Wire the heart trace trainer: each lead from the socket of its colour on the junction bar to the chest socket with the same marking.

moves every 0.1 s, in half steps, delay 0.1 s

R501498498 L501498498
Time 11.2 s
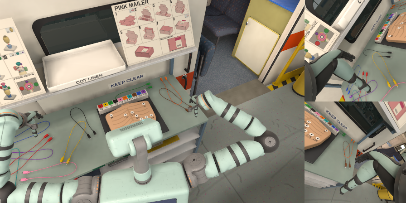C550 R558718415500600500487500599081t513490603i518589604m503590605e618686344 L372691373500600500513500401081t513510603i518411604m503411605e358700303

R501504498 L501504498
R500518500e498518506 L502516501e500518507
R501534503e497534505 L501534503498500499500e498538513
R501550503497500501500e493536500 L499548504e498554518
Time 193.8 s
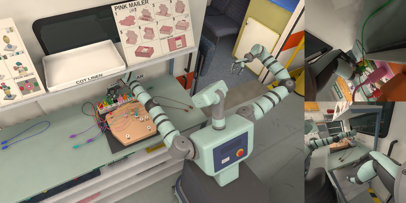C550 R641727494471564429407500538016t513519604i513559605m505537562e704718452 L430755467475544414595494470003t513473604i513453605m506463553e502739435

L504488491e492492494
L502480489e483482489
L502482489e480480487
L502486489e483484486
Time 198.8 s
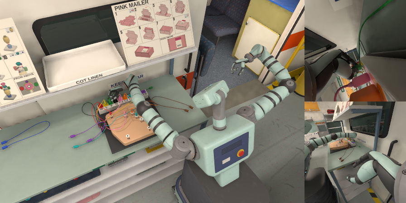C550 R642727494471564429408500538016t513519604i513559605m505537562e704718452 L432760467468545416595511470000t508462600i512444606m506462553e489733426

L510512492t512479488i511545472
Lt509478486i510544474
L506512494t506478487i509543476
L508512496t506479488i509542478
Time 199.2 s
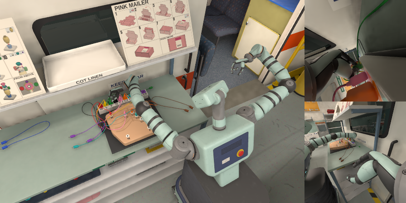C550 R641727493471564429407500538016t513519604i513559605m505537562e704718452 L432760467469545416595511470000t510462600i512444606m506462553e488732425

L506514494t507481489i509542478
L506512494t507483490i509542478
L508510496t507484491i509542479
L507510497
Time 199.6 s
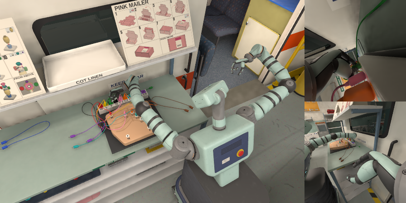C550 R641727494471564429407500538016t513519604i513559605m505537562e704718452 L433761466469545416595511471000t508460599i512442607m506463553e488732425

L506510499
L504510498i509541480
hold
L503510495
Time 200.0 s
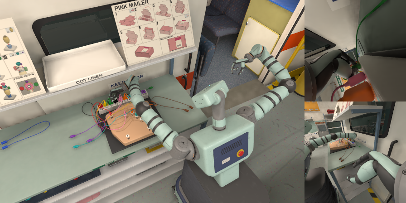C550 R641727493471564429408500538016t513519604i513559605m505537562e704718452 L433761466469545416595511470000t508460599i512442607m506463553e488732425

R498498499 L504510493
L506510494
L507510497
hold
hold
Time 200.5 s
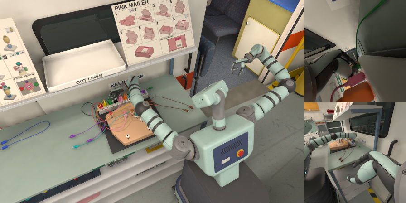C550 R641727493471564429408500538016t513519604i513559605m505537562e704718452 L433761466469545416595511471000t508460599i512442607m506463553e488732425

hold
Lt509479487i511546473
L507510500t509478486i511548471
hold
L508512498
hold
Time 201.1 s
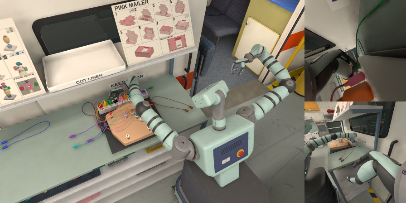C550 R641726493471564429407500538016t513519604i513559605m505537562e704718452 L433761466469545416595511471000t508459599i512442607m506463553e488732425

L510510499
hold
L507510500
hold
L506510499
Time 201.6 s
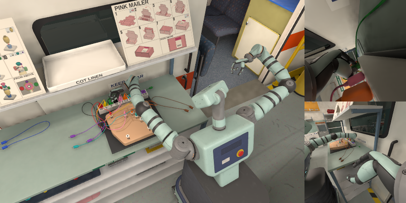C550 R641727493471564429407500538016t513519604i513559605m505537562e704718452 L433761466469545416595511471000t507458599i512441607m506462553e488732425

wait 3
L507510500
hold
hold
L495492497t505489494i505528491
L486478495t501500500i500501500
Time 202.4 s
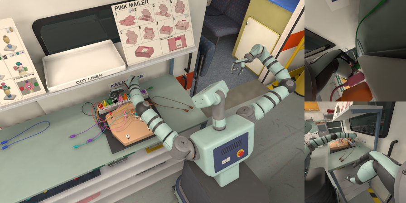C550 R641727493471564429408500538016t513519604i513559605m505537562e704718452 L433761466469545416595511471000t507459599i512442607m506462553e488733425

L487480494t499499499i500497500
L496482492t498497498i499494500
L498474489t498496498i499494500
L498462489t499497498i500496500
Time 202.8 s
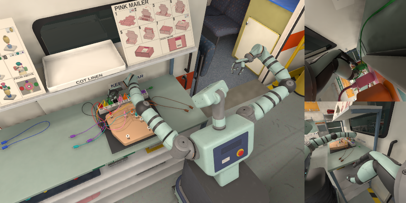C550 R642726494471564429408500538016t513519604i513559605m505537562e704718452 L431757467469545416595510470001t508465601i512440607m506463553e489731425

L503446485t501508501i500497499m500501503
L510432478t504514504i501501499m500500505
L513434473t505515504i501503499
L513446470i501504499m499500505e493462478
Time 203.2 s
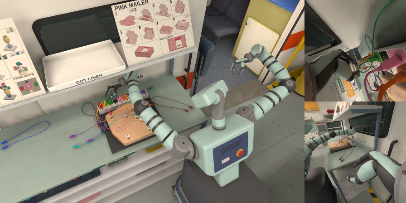C550 R641727494471564429407500538016t513519604i513559605m505537562e704718452 L432745464469545416595510470009t509472602i512438606m506463556e487725422

L508464477m499500505
L505480486i500502500m500500502
L503492492m500500502
Li500501500
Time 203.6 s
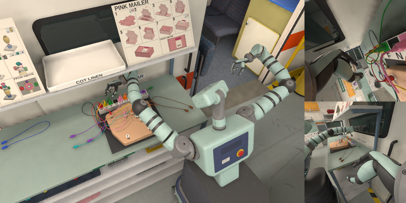C550 R641727494471564429408500538016t513519604i513559605m505537562e704718452 L433738461469545416595510470014t512479604i513441606m505463561e485718417

hold
Lm500500501
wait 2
L502502497
hold
L501500496
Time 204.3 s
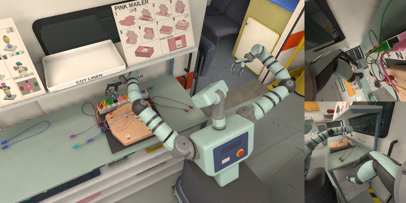C550 R641727494471564429408500538016t513519604i513559605m505537562e704718452 L433739461469545416595510470013t512479604i513442605m505463562e485718417

hold
hold
L502500501511504502500t501502501i500499500
L502500508522508507500
L502502516535512512500
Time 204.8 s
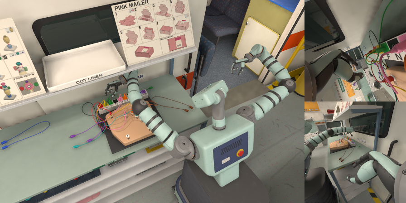C550 R641727494471564429408500538016t513519604i513559605m505537562e704718452 L433739461468547418594511469014t512479604i513442605m505463562e485718416

L502504523545516511500
L505506528549520509500
L511506529550522507500
L518506531549522506500
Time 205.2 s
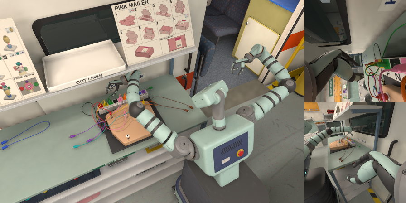C550 R641727494471564429408500538016t513519604i513559605m505537562e704718452 L433741468454566440589529465016t513481605i513441605m505463562e480715410

L521506533548524504500
L525508534547528502500
L531508533546530500500
L537508535544530496500
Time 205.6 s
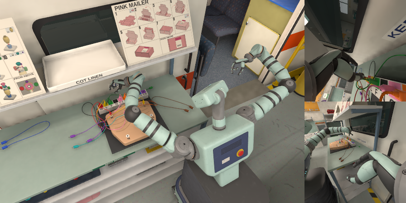C550 R641727494471564429408500538016t513519604i513559605m505537562e704718452 L437743477444579477580546463016t513481605i513441605m505463562e476715402

L543510533542532495500
L550510534542536492500
L555508532540538491500e485512476
L559510530537538489500e487512479
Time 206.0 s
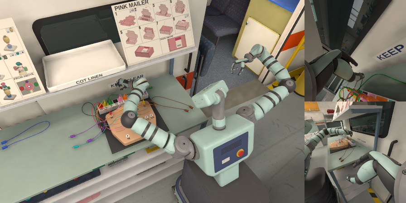C550 R641727494471564429408500538016t513519604i513559605m505537562e704718452 L447746486446582518573556460016t513481605i513441605m505463562e471717395

L564508526534540485500e487514479
L569504523531542482500e487516479
L573504520528544483500e488518482
L578502516525544481500e490516483
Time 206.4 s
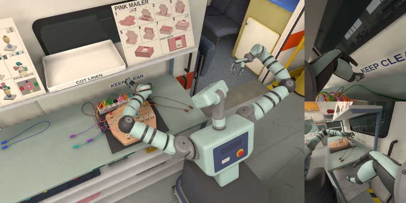C550 R641727494471564429408500538016t513519604i513559605m505537562e704718452 L462747494465578553566560455016t513481605i513441605m505463562e468719389

L583500513523546480500e492516490
L584502508519548479500e490518486
L587500503516548480500e491516489
L587500496512550479500
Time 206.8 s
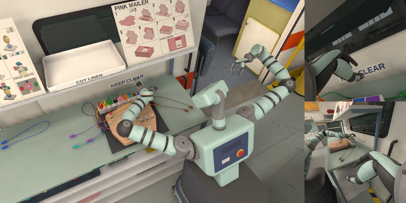C550 R641727494471564429407500538016t513519604i513559605m505537562e704718452 L481748498498569572557560444016t513481605i513441605m505463562e466722385

L588500492507550478500
L588500487503550478500
L587500482499552480500
L584500475496552481500
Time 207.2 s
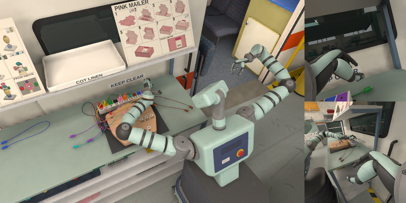C550 R641727494471564429408500538016t513519604i513559605m505537562e704718452 L502748497535562570543556429016t513481605i513441605m505463562e465725383

L581500470492552483500
L578502463488552485500
L576504459484550484500
L568506457479550488500
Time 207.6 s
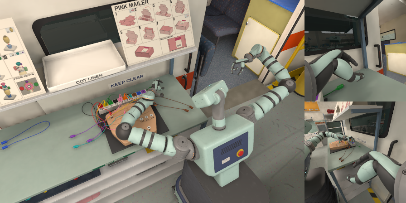C550 R641727494471564429407500538016t513519604i513559605m505537562e704718452 L522749490566559546519547414016t513481605i513441605m505463562e465725384

L561510452477550492500e521458529
L554514449473546494500e518470527
L547522445469546499500e523470535
L539530442467544502500
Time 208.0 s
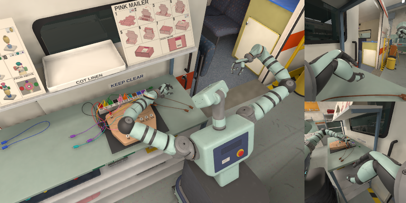C550 R641727494471564429407500538016t513519604i513559605m505537562e704718452 L538753476581558504484528405016t513481605i513441605m505463562e470715389

L535538441466540504500
L535546444469534506500
L532546452477526506500
L525534466487514505500
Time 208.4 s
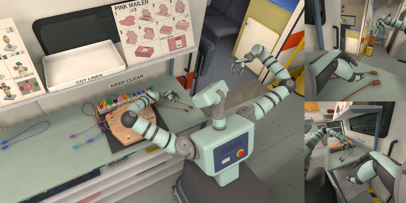C550 R641727494471564429407500538016t513519604i513559605m505537562e704718452 L545760464577557471460508409016t513481605i513441605m505463562e473712394

L515518481493506503500
L507506490
hold
hold
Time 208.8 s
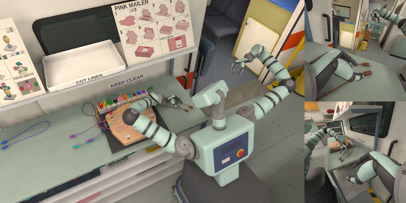C550 R641727494471564429407500538016t513519604i513559605m505537562e704718452 L549766459573556462453500411016t513481605i513441605m505463562e474712397

hold
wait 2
L497496501
L497494501
hold
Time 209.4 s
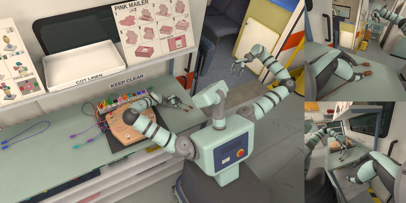C550 R641727494471564429408500538016t513519604i513559605m505537562e704718452 L549766460573556462454500411016t513481605i513441605m505463562e474712397

hold
hold
L514510490
L527524485
L537530481
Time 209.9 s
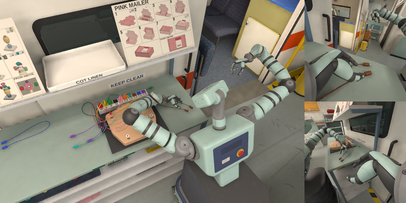C550 R641727494471564429408500538016t513519604i513559605m505537562e704718452 L550767459573556462454500411016t513481605i513441605m505463562e474712398

L538530480
L527522485
L515510488
hold
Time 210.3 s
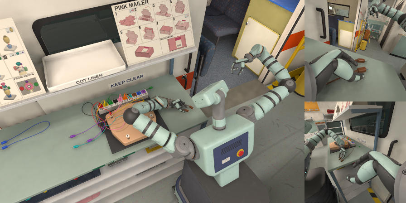C550 R641727494471564429408500538016t513519604i513559605m505537562e704718452 L557773456573556462453500411016t513481605i513441605m505463562e474716401

L501498496
hold
hold
Lt500496500i500502500
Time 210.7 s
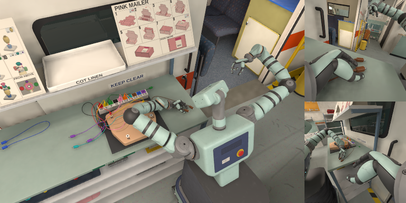C550 R641727494471564429408500538016t513519604i513559605m505537562e704718452 L558774455573556462454500411016t513481605i513441605m505463562e474716401

Lt500493500i500505500
hold
Lt499494500i500505500
Lt499494500i500505500
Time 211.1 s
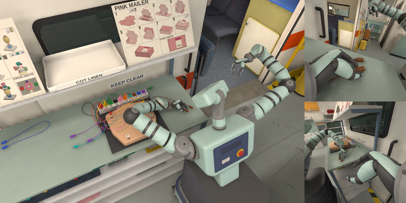C550 R641727494471564429408500538016t513519604i513559605m505537562e704718452 L558774455573556462454500411008t513475605i513445605m505463562e474716401

Lt499494500i500505500
Lt499494499i500506500
Lt500496499i501504499
Lt501488495i502512495m500500499
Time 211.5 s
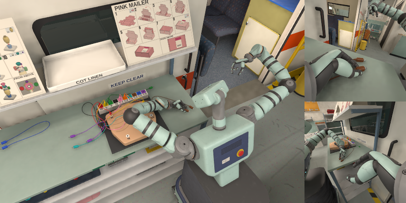C550 R641727494471564429408500538016t513519604i513559605m505537562e704718452 L558774455573556462454500411003t513471605i513449606m505463562e474716401

Lt501482493i503517493m500500497
Lt501488495i502511496
Lt501489496i502509497m500500497
Li502510497m500500497
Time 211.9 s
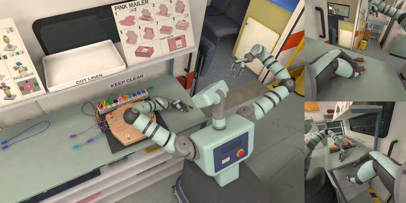C550 R641727494471564429407500538016t513519604i513559605m505537562e704718452 L558774455573556462454500411001t513470604i513450605m505463560e474716401

hold
hold
Lm500500497
hold
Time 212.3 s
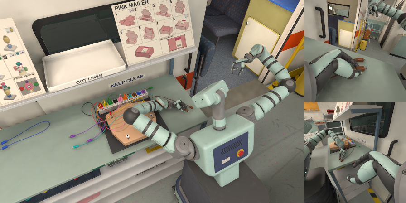C550 R641727494471564429408500538016t513519604i513559605m505537562e704718452 L558774455573556462454500411001t513470604i514449606m505463557e474716401

hold
Lm500500498
hold
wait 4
L499472497503502499500t501488496i501512495m500499499
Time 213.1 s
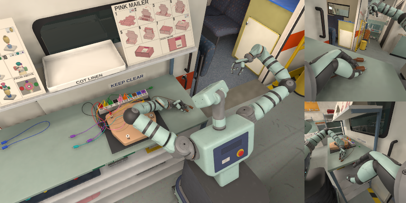C550 R641727494471564429408500538016t513519604i513559605m505537562e704718452 L558774455573556462454500411001t513470604i514449606m506463553e474716401

L497444498504504501500i502513495
L491412496513506502500t502487496i502513495
L483390493524510504500
L472388488534516506500t502486495i502514495
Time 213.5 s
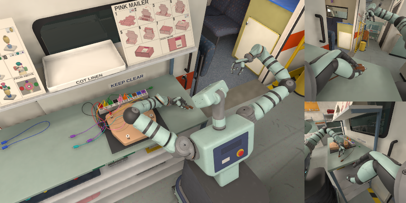C550 R641727494471564429407500538016t513519604i513559605m505537562e704718452 L557760455571560464450506413002t513470604i514450605m506462553e475707394

L461402486543520507500t502483494i502516494
L449426483547522510500t503480492i503519492
L441448480547522512500t503478490i503521490
L434466477546522514500t503475489i504524489
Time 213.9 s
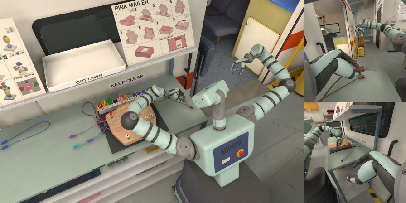C550 R641727494471564429408500538016t513519604i513559605m505537562e704718452 L549743453563573474439526425001t513470604i513450605m506462553e473705384

L427478472547520517500t504473487i506526487
L419488470545520519500
L413494468545520519500
L410496466546520521500
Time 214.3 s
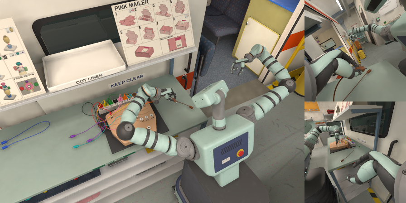C550 R641727494471564429408500538016t513519604i513559605m505537562e704718452 L532738448551586494425540447000t513469604i513450605m506462552e469709372

L408498465544518525500
L406500463543518526500
L406502461541518528500
L409504460540518530500
